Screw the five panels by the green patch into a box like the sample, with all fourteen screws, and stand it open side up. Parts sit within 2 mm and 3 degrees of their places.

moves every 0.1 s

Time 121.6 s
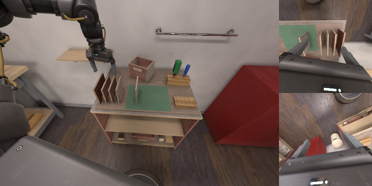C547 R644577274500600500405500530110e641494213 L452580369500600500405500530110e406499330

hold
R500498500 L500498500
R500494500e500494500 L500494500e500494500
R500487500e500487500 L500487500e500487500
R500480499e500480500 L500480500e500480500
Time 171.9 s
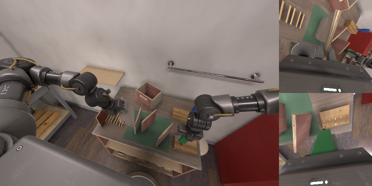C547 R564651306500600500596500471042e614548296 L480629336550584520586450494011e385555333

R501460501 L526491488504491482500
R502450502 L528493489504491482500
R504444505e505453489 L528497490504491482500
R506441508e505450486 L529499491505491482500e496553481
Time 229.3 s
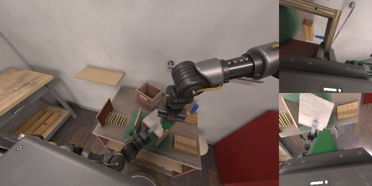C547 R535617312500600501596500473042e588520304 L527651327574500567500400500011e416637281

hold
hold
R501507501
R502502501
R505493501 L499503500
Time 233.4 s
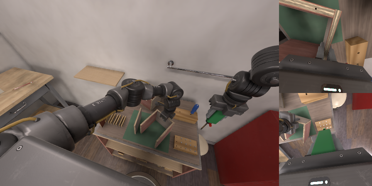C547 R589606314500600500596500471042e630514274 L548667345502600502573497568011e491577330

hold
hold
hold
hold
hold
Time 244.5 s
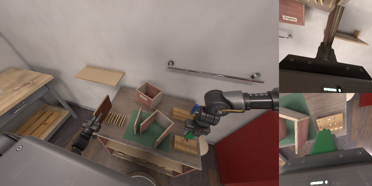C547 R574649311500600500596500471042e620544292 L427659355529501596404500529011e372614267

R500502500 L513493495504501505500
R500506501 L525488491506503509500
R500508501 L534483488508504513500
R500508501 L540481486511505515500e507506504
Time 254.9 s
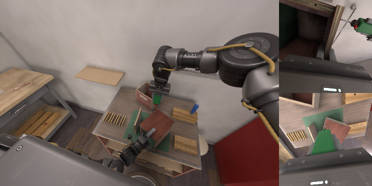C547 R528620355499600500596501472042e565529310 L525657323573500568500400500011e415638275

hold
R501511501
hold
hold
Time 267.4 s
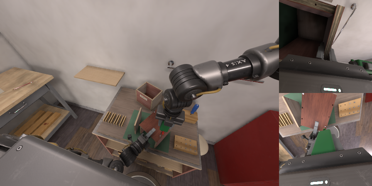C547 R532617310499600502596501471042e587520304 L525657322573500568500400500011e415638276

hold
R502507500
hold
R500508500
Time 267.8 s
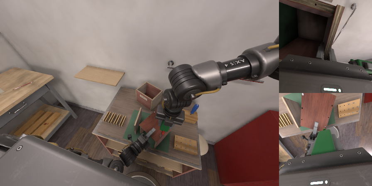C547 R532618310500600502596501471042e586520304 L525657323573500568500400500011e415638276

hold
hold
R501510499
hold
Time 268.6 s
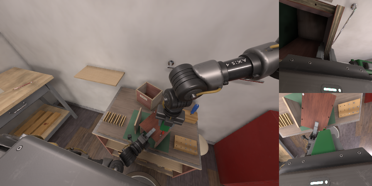C547 R532617310500600502596501471042e586519304 L525657322573500568500400500011e415638275

R501503498
R501504498
R500504499 L500501501
hold
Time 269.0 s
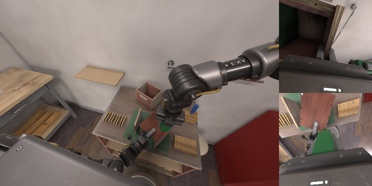C547 R532618309500600502596500471042e586520304 L525657322573500568500400500011e415638276

R500505499
hold
hold
R500506501
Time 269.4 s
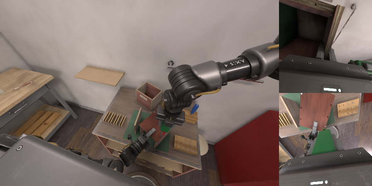C547 R532618309501600501596500471042e586520304 L524657323573500568500400500011e415638276

hold
hold
R500505501
R500506500
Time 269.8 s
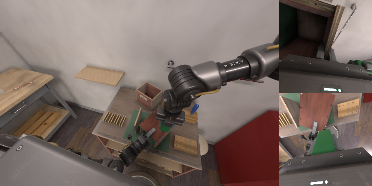C547 R532618309501600501596500472042e586520304 L525657323573500568500400500011e415638276

hold
hold
R500506501
hold
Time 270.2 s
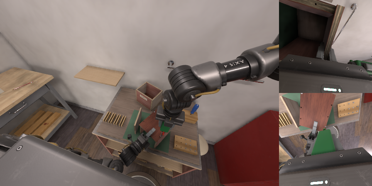C547 R532618309500600501596500472042e586520304 L525657323573500568500400500011e415638276

hold
hold
R500503501
R500501500
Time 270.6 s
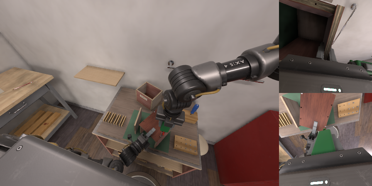C547 R532618309500600501596500472042e586520304 L524657323573500568500400500011e415638276

R500500500
Re500498500 L500501499
R500501500
R500502500
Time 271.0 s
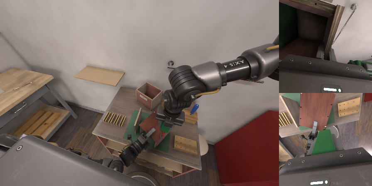C547 R532619309500600501596500471042e586520304 L524657322573500568500400500011e415638275

hold
hold
R500503501
hold
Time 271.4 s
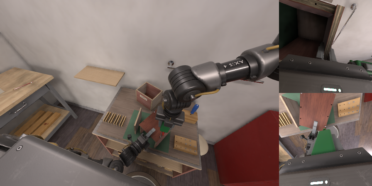C547 R532619309500600501596500471042e586520304 L524657323573500568500400500011e415638275

hold
R501504500
R501504500 L501501499
R501505500
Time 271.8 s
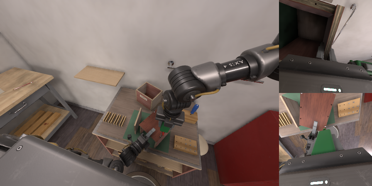C547 R532619309500600501596500471042e586520304 L524657323573500569500400500011e415638275

hold
hold
R501506501
R500506500
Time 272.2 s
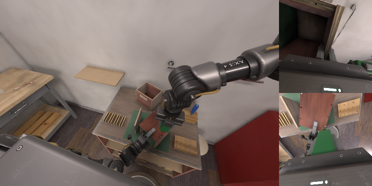C547 R532619309500600501596500472042e586520304 L524657323573500569500400500011e415638275

L501501499
hold
hold
hold
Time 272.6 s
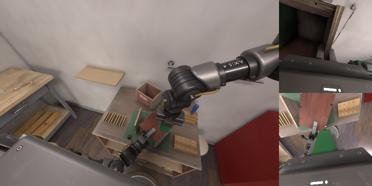C547 R532619309500600501596500471042e586520304 L525657323573500569500400500011e415638275

hold
R501503500
R500501500
R500500500 L501501498
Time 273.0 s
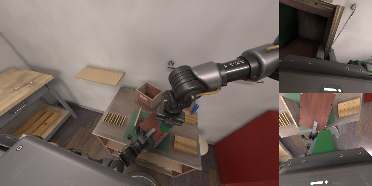C547 R532618309500600501596500471042e586520304 L524657323573500568500400500011e415638275

hold
R501501499
R501502500
hold
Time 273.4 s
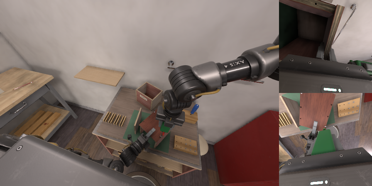C547 R532618309500600501596500471042e586520304 L524657323573500569500400500011e415638275

R500503500 L501501499
hold
hold
R501504501
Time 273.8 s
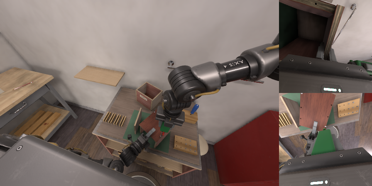C547 R532619309500600501596500471042e586520304 L525657323573500568500400500011e415638275

hold
hold
R501505500
hold
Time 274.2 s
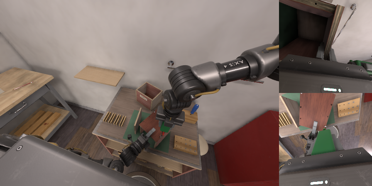C547 R532619309500600501596500471042e586520304 L524657323573500568500400500011e415638275

R500506500
hold
hold
L501501499
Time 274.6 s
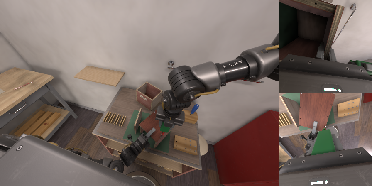C547 R532619309501600501596500471042e586520304 L525657323573500569500400500011e415638276

hold
hold
hold
hold
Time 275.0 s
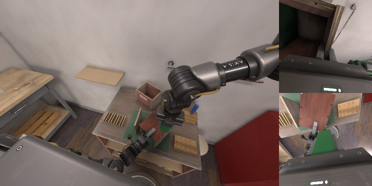C547 R532619309500600501596500472042e586520304 L524657323573500568500400500011e415638276

R500503500
R500501499 L501501498
R501500499
R500500499
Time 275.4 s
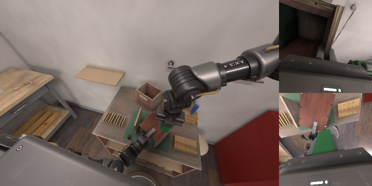C547 R532618309500600501596500471042e586520304 L524657322573500569500400500011e415638275

R500501500
R500502500
hold
R500503500
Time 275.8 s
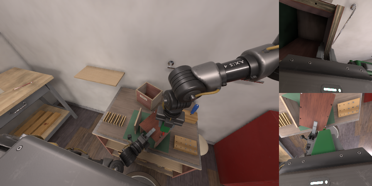C547 R532618309500600501596500471042e586520304 L524657323573500569500400500011e415638275

hold
hold
R500504500
hold
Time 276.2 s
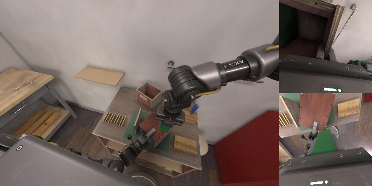C547 R532618309500600501596500471042e586520304 L524657323573500569500400500011e415638275

R500505500
L501501499
hold
R500506500
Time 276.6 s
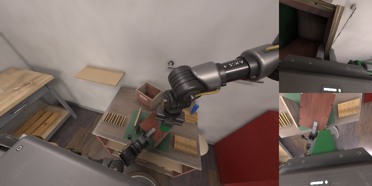C547 R532619309500600501596500471042e586520304 L525657323573500568500400500011e415638275

hold
R501506500
hold
hold
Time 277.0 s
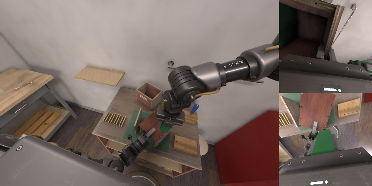C547 R532619309500600501596500472042e586520304 L525657323573500568500400500011e415638275

hold
hold
hold
R500503500
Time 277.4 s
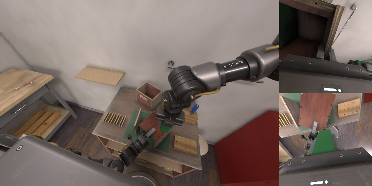C547 R532619309500600501596500472042e586520304 L525657323573500569500400500011e415638275

R500501499 L501501498
R500500499
hold
hold
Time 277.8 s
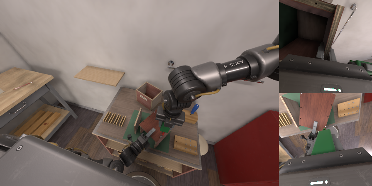C547 R532618309500600501596500471042e586520304 L524657322573500569500400500011e415638275

R500502500
hold
R500503500
hold
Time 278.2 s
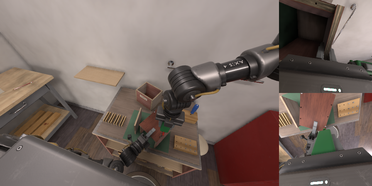C547 R532619309501600501596500471042e586520304 L524657323573500569500400500011e415638275

hold
R500504499
hold
R500505499
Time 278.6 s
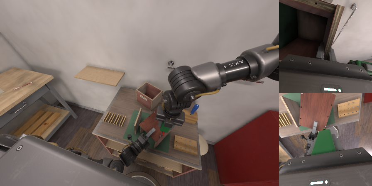C547 R532619309500600502596500471042e586520304 L524657323573500568500400500011e415638275

hold
R500505500
R500506500 L501501499
hold
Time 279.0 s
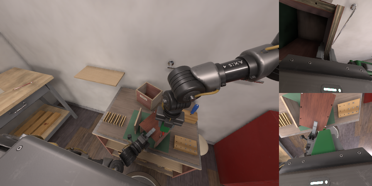C547 R532619309501600502596500472042e586520304 L525657323573500568500400500011e415638275

hold
hold
hold
R500506500
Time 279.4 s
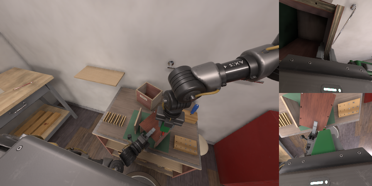C547 R532619309500600501596500471042e586520304 L525657323573500568500400500011e415638275

hold
hold
R500503500
R500501499
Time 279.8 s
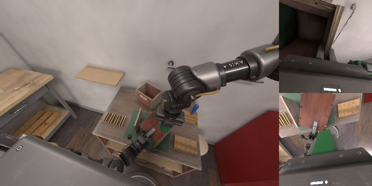C547 R532619309500600502596500471042e586520304 L525657323573500568500400500011e415638275

R501495500
R500489499
R500485500e501486495
R500486500
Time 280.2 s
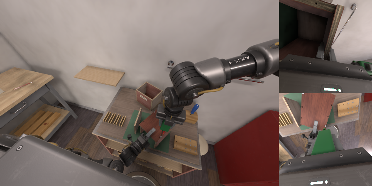C547 R532615309500600501596501471042e586518303 L524657322573500568500400500011e415638275

R500489500
R501493500
R501497500
hold
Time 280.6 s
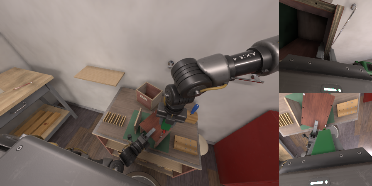C547 R532612309500600501596500471042e587515302 L524657322573500568500400500011e415638275

hold
hold
hold
R500502500
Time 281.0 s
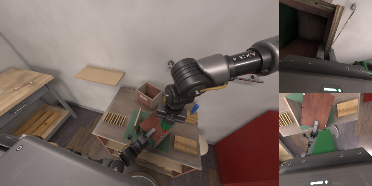C547 R532612309500600501596500471042e587515302 L524657322573500568500400500011e415638275

R500505500
R501509499
R501512499
R501512500
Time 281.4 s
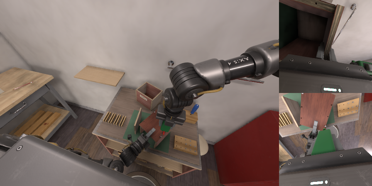C547 R532617309500600501596500471042e586518303 L524657322573500568500400500011e415638275

R500510501
R500507501
L501501500
R500506501500500501500
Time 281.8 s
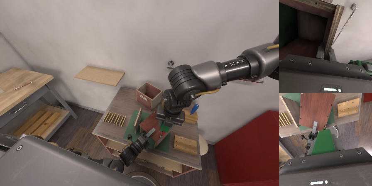C547 R532618309500600501596500471042e586520304 L525657323573500568500400500011e415638276

hold
R500504500
hold
R500503499 L501501499
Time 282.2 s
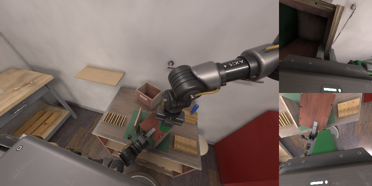C547 R532618309500600501596500471042e586520304 L525657323573500568500400500011e415638276

hold
R500502500
hold
hold
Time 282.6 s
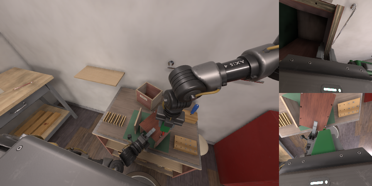C547 R532618309500600501596500471042e586520304 L524657323573500568500400500011e415638275

hold
hold
hold
hold
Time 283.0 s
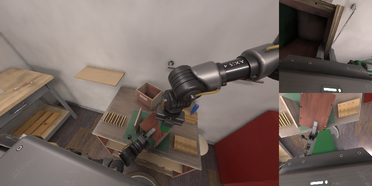C547 R532618309500600501596500471042e586520304 L525657323573500568500400500011e415638275

hold
hold
hold
R499502501
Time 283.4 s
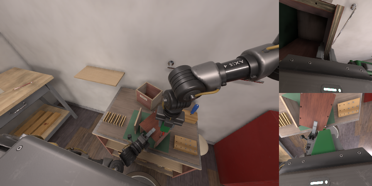C547 R532618309500600501596500471042e586520304 L525657323573500568500400500011e415638275

R498502501
R498502501
R497502501
hold
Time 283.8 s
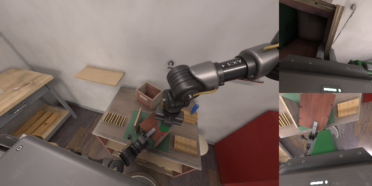C547 R532618309501600500596499471042e585520304 L524657323573500568500400500011e415638275

R497502501
hold
R498503501500500502500
R499503501
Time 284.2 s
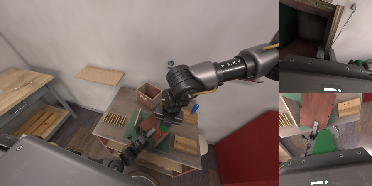C547 R531618310500600500596500471042e585520304 L525657323573500569500400500011e415638275

hold
R501504501
hold
hold
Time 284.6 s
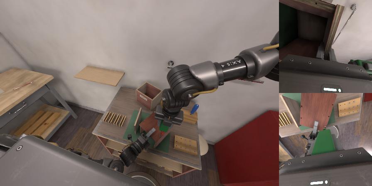C547 R531619310500600500596500471042e585521305 L525657323573500569500400500011e415638275

R500505501
hold
R500505501
L501501500
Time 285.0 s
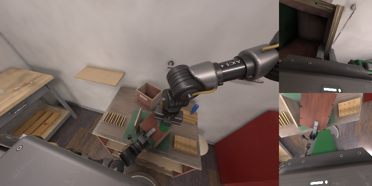C547 R531619310500600500596500471042e585521305 L525657323573500569500400500011e415638275

hold
hold
hold
R500505501
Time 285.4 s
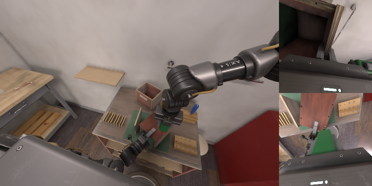C547 R531619310500600500596500471042e585521305 L525657323573500569500400500011e415638275

R500506501
R501507501
R501509501
R501509501
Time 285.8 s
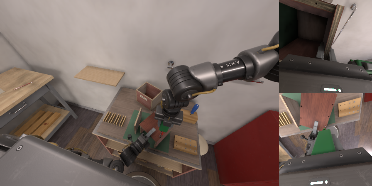C547 R531619310500600500596500472042e585521305 L525657323573500569500400500011e415638276

R501510501 L501501501
R501510501
R501510501
hold
